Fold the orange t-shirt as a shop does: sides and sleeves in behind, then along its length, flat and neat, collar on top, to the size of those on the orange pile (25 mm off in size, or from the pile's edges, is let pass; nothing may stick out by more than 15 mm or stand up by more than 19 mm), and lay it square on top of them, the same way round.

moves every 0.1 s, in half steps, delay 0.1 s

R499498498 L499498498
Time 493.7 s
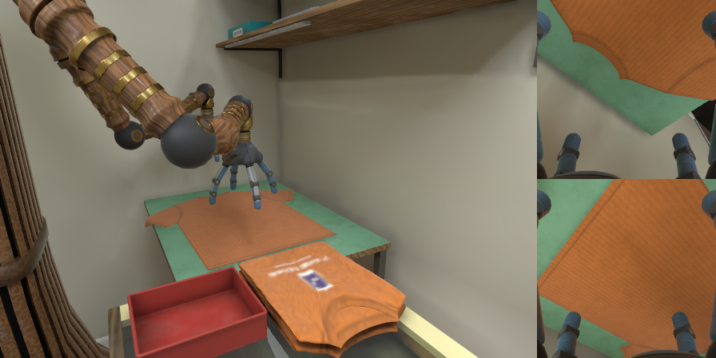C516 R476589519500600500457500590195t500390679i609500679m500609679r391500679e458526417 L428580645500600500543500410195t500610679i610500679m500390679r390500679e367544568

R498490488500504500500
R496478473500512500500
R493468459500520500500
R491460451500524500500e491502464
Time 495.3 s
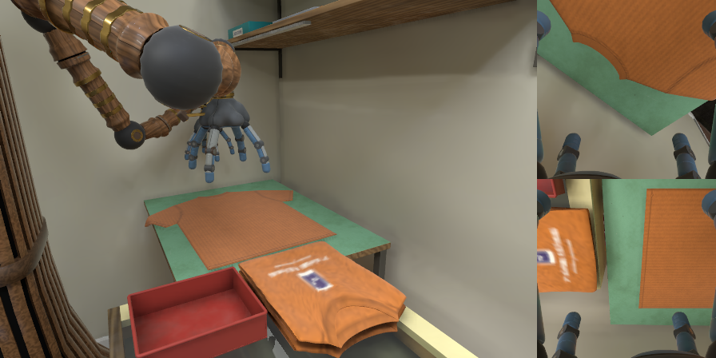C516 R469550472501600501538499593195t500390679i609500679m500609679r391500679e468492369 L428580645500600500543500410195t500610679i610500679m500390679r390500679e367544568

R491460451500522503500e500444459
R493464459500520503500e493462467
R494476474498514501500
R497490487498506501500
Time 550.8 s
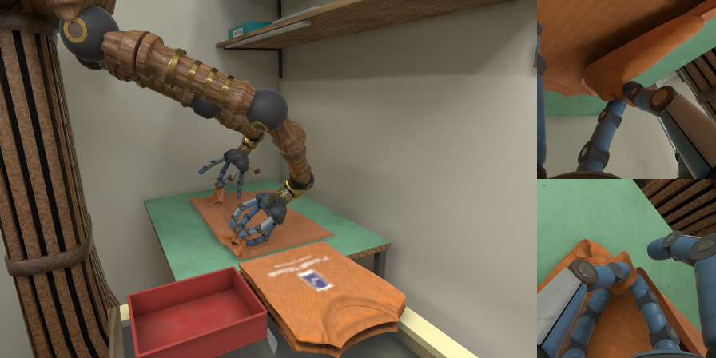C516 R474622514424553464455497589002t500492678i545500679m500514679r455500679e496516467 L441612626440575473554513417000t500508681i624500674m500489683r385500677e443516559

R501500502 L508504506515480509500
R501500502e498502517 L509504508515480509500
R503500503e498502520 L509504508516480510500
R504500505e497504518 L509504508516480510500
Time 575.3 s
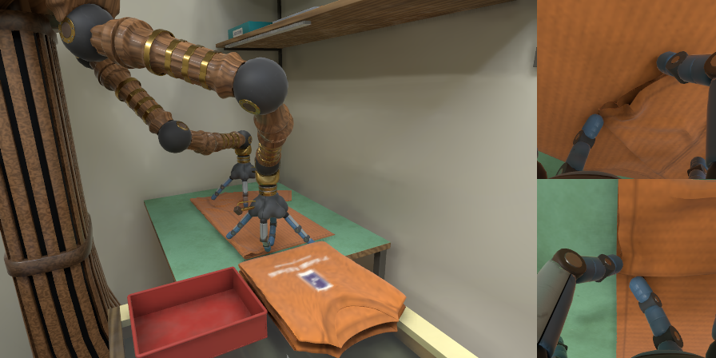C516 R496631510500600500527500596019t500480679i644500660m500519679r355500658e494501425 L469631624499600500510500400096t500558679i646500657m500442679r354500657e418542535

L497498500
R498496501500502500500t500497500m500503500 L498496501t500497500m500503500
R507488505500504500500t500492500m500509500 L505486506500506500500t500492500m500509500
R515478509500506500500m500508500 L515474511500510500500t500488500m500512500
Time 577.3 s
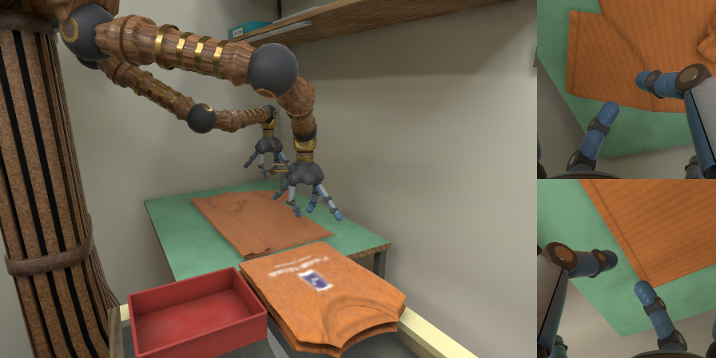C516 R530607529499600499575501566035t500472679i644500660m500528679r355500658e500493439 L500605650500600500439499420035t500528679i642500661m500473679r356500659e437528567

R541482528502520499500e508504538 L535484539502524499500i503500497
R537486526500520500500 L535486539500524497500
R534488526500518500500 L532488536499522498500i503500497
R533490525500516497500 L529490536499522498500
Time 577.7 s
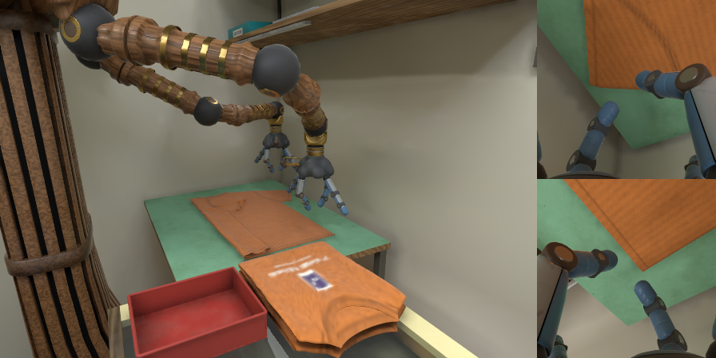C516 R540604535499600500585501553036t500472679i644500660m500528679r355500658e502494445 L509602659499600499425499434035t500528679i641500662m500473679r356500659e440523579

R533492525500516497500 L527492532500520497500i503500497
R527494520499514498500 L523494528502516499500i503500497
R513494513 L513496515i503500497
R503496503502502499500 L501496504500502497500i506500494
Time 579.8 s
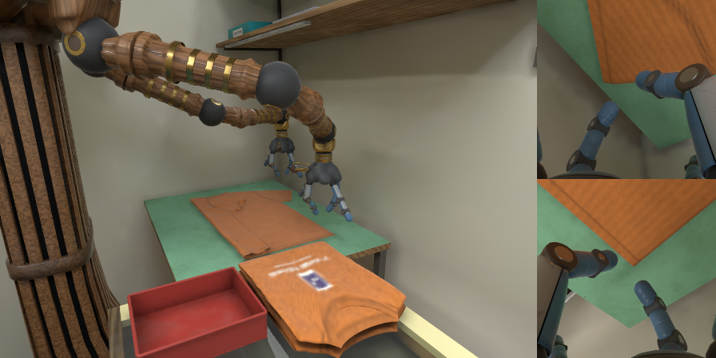C516 R545615539500600500589500546036t500472679i644500660m500528679r355500658e502505451 L514612663500600500419500442035t500528679i640500663m500473679r356500659e441529589

R497532500e500542510 L496532501e501532514
R497526500e502538509 L496526501e503532513
R498512501e502524509 L497512500e503518510
hold
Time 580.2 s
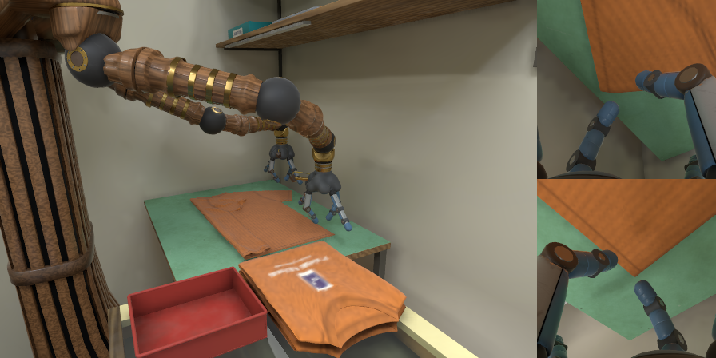C516 R545621538500600500589500546036t500472679i644500660m500528679r355500658e502511451 L514619663500600500419500442035t500528679i640500663m500473679r356500659e441537588

hold
R496498501
hold
L497502500
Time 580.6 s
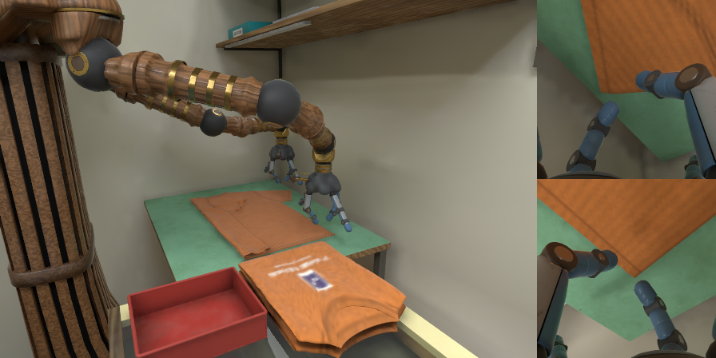C516 R545621539500600500589500546036t500472679i644500660m500528679r355500658e503511451 L514619663500600500419500442035t500528679i640500663m500473679r356500659e441536588

R500506500 L501508502
R502514499 L503518503
R503520500 L505526503
R504524499 L507530505
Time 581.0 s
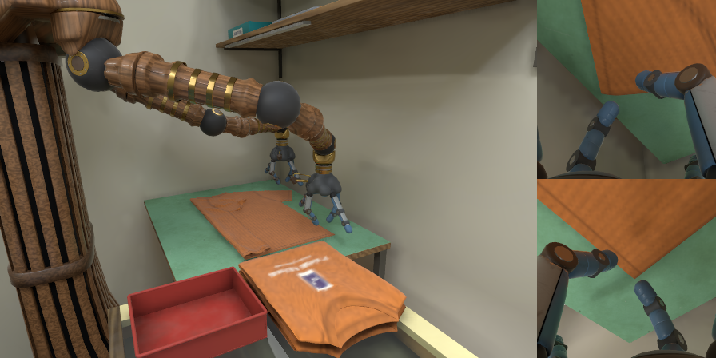C516 R546623538500600500589500546036t500472679i644500660m500528679r355500658e502513452 L515622664500600500419500442035t500528679i640500663m500473679r356500659e441536591

R504526499 L507530505
R504524499 L505530503
R504520499 L505526503
R502516499 L503520503
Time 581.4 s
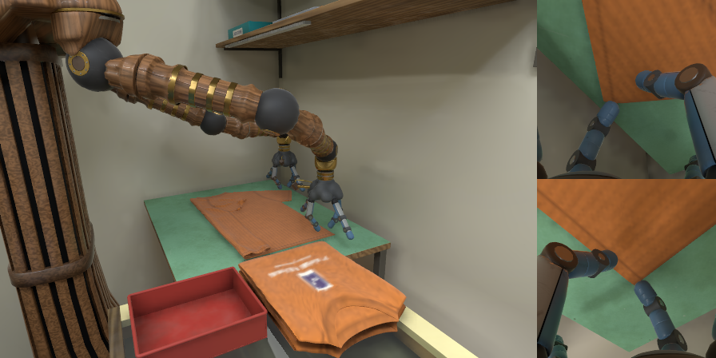C516 R547629538499600500589500546036t500472679i644500660m500528679r355500658e501517454 L517629664499600500419499442035t500528679i640500663m500473679r356500659e440536598

R499508498 L501510502
hold
R497498500
hold
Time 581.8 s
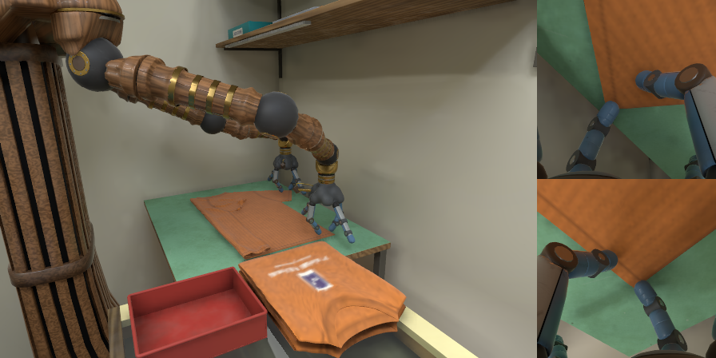C516 R548631538500600500589500546036t500472679i644500660m500528679r355500658e501518454 L518631665500600500419500442035t500528679i640500663m500473679r356500659e439536600

hold
hold
L493496498
hold
hold
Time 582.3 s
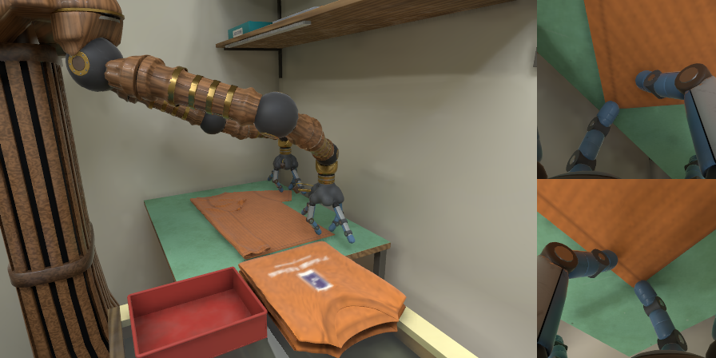C516 R548631538500600500589500546036t500472679i644500660m500528679r355500658e501518454 L518631665500600500419500442035t500528679i640500663m500473679r356500659e439536599

hold
R498502501 L494502499
R498508501 L494506499
R496510501 L494510499
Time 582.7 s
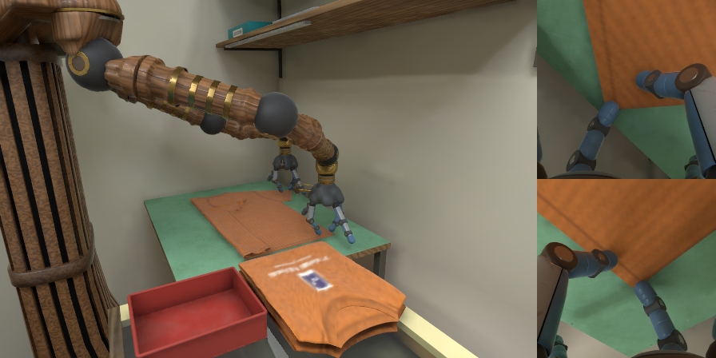C516 R548632538500600500589500546036t500472679i644500660m500528679r355500658e501519454 L518632665500600500419500442035t500528679i640500663m500473679r356500659e439536599

R497508500 L496508501
L494504499
L496500498
hold
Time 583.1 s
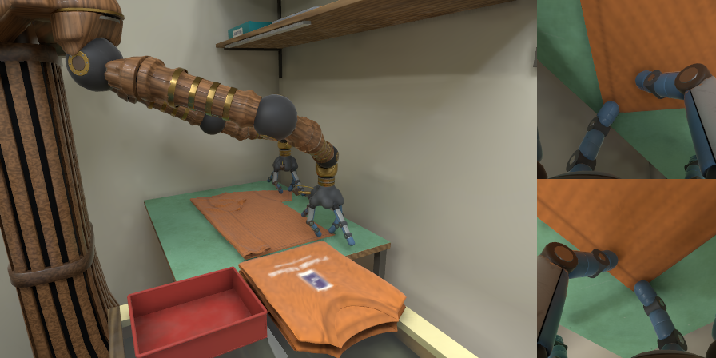C516 R548633538500600500589500546035t500473679i644500660m500527679r355500658e501519455 L518633665500600500419500442035t500528679i640500663m500473679r356500659e439536601

Lm501499500
Rt500502500i502500498m500498500 Lt500497500m501503500r498500498
R494500499t500504500m500496500 L493498498t500495500m500505500
R493500498t500504500e502498509 L492498496t500495500m500505500
R493500498t500504500m500496500 L491500495t500494500m500505500
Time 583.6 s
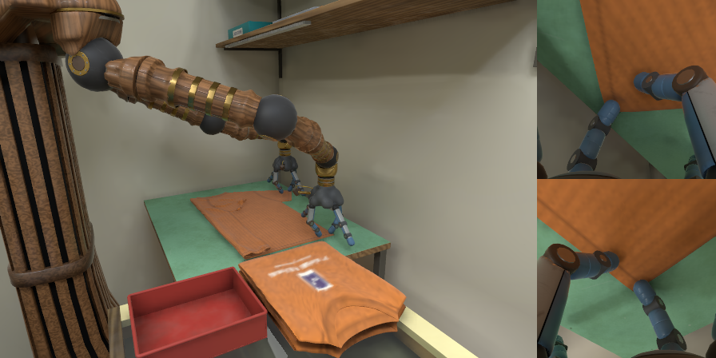C516 R547633538500600500589500546028t500476678i643500661m500524678r355500658e501519454 L517633665500600500419500442027t500524679i640500663m500477679r357500660e439537600

R493500498t500504500m500496500 L491500495t500494500m500505500
R490500498t500504500m500496500 L491500495t500494500m500505500
R490500498t500504500m500496500 L491500495t500494500m500506500
R490500498t500503501m500496501 L492500496t500494500m500506500
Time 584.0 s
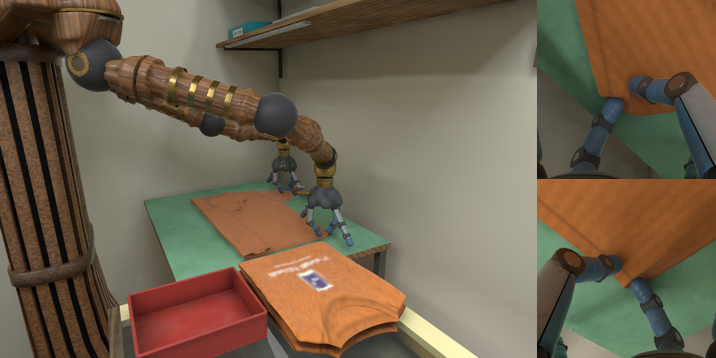C516 R546633537500600500589500546017t500482678i643500661m500519679r355500658e501518453 L516633663500600500419500442013t500515679i640500663m500483679r357500660e439539597

R492500496t500503501m500496500 L492500496t500494500m500506500
R492500496t500504501m500495500 L490500498t500494499m500506499
R490500498t500504500m500495500 L489500496t500494499m500506499
R490500498t500504500m500495500 L491500495t500494500m500506500
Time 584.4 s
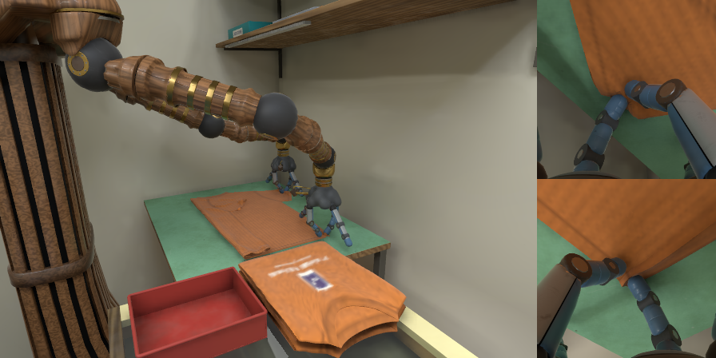C516 R545633537500600500589500546008t500487679i643500661m500515679r355500658e501518452 L515633663500600500419500442001t500510679i640500663m500489679r357500660e438540594

R490500498t500505500m500495500 L492500496t500495500m500505500
Rm500495500 Lt500493500m500501499
Rt500505500m500494500 Lt500490495i505500496m500513493r498500498
Rt500506499m500498499 Lt500485490i501500499m500522487r502500502
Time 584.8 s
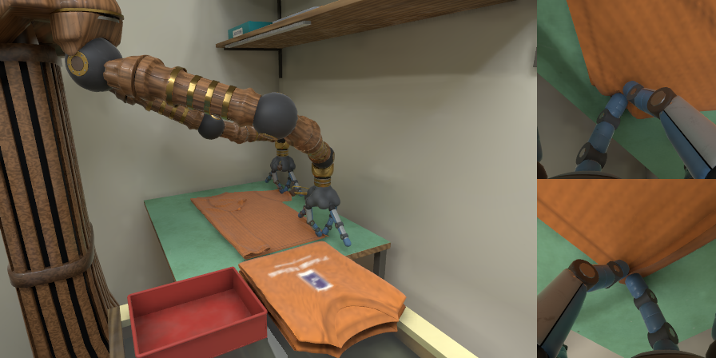C516 R544633536500600500589500546001t500490680i643500661m500511680r355500658e501518451 L514633662500600500419500442000t500507682i641500662m500487681r357500660e438540593

Rt500506499m500496498 Lt500481487i496500503m500530482r506500505
Rt500509495i502500498m500487493r501500500 Li492500506r508500506
R497504500t500513491i498500501m500478487r504500504 Li494500505r508500506
Rt500518488i494500504m500472482r508500506 Li497500502r506500504
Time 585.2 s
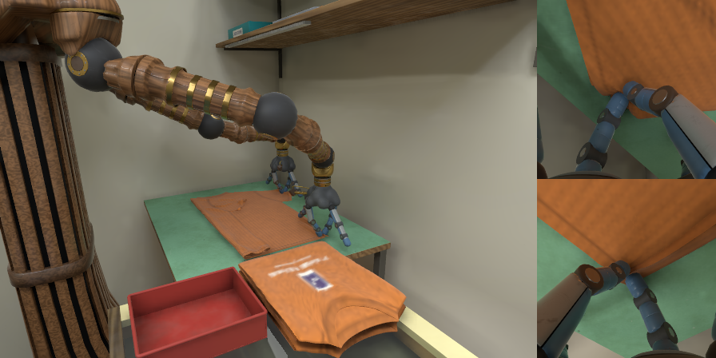C516 R544633536500600500589500546000t500492680i641500662m500511680r358500662e501518451 L514633662500600500419500442000t500508681i631500670m500490681r368500669e438540593

Ri493500505m500473483r508500506 Li499500501r502500501
Rt500518489i495500503r508500506
Ri498500501r508500505 Li497500502r498500498
Ri501500499r508500505 Li498500501
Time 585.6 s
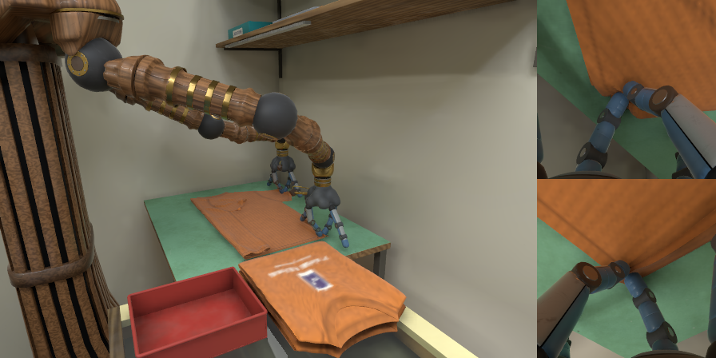C516 R544633536500600500589500546000t500491680i626500673m500510680r368500669e501518451 L514633662500600500419500442000t500508681i630500670m500490681r376500674e438540593

Ri503500498r508500505
Rr508500505 Li498500501
Rr507500504 Li496500502
Rr504500502
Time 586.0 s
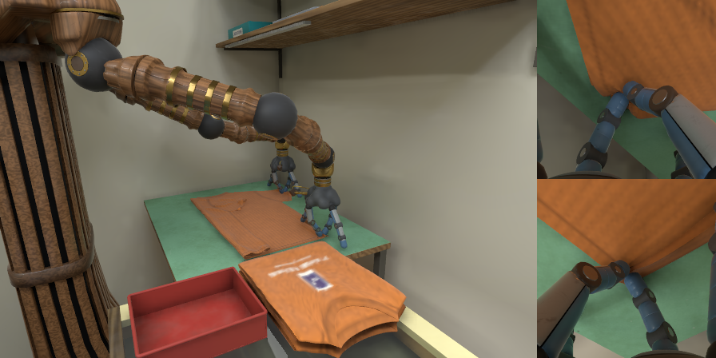C516 R544633536500600500589500546000t500491680i626500673m500510680r378500675e501518451 L514633662500600500419500442000t500508681i627500672m500490681r377500675e438540593

R494502499r502500501 L493500498i496500502
R494498499r502500501 L492494496i496500502
R493494498i503500498r502500501 L489486496i496500502
R492490499 L488478495i496500502
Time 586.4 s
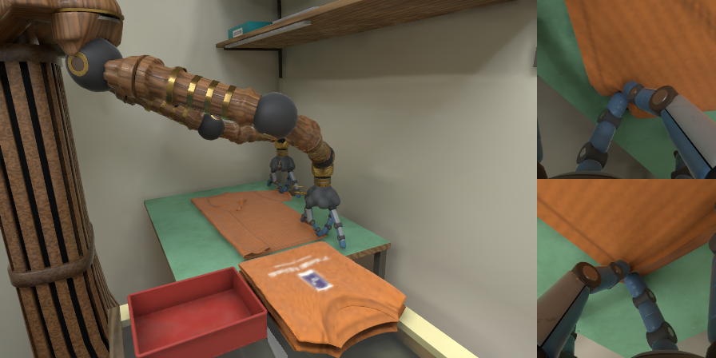C516 R544633536500600500589500546000t500491680i626500673m500510680r380500676e501518451 L513632662500600500419500442000t500508681i621500675m500490681r377500675e438541591

R490486498 L488472495i497500501
R492482496r501500500 L486470496i497500501e506488492
R493482498 L485470494i497500501
R493484501r502500500 L488472495i497500501
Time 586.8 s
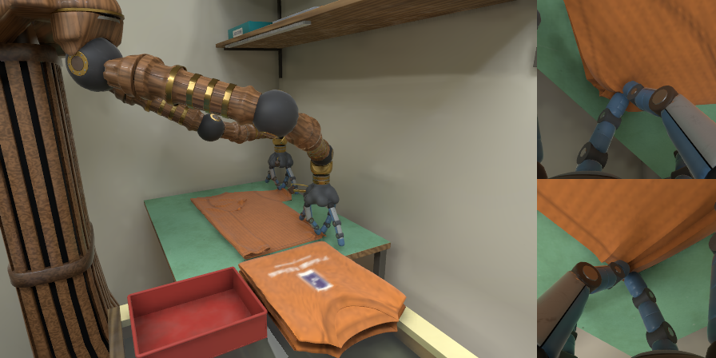C516 R543630535500600500589500546000t500491680i626500673m500510680r382500676e501516449 L511626661501600500419501442000t500508681i617500676m500490681r377500675e439541585

R493486501r503500501 L488476495
R494486499 L489478496
R494490499 L490482498
hold
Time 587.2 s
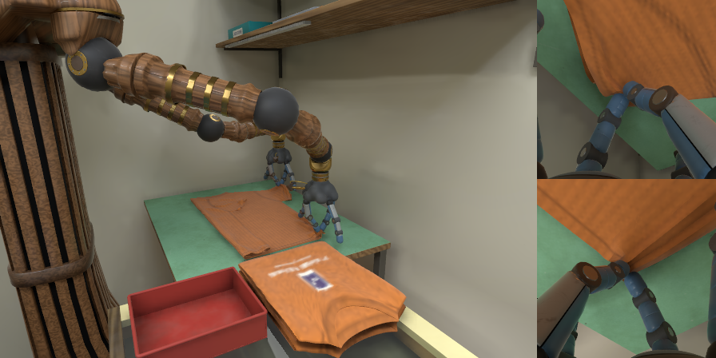C516 R542627535500600500589500546000t500491680i626500673m500510680r385500677e501515448 L509621660500600500419500442000t500508681i615500677m500490681r377500675e439541582

hold
hold
hold
hold
R497496500
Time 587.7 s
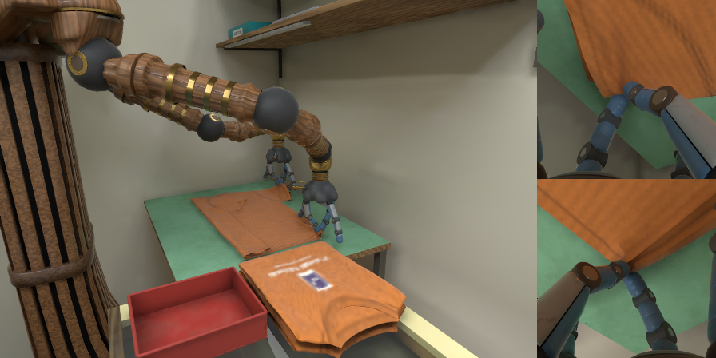C516 R542627535500600500589500546000t500491680i626500673m500510680r385500677e501515448 L509621660500600500419500442000t500508681i615500677m500490681r377500675e440541582

hold
L498500501
hold
hold
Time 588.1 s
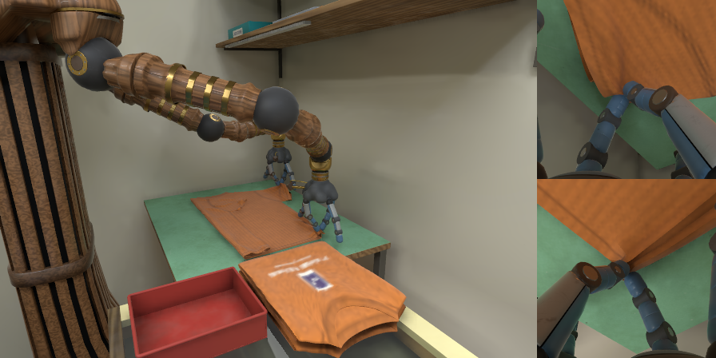C516 R542627535500600500589500546000t500491680i626500673m500510680r385500677e501515448 L510621660500600500419500442000t500508681i615500677m500490681r377500675e440541582

hold
hold
hold
hold
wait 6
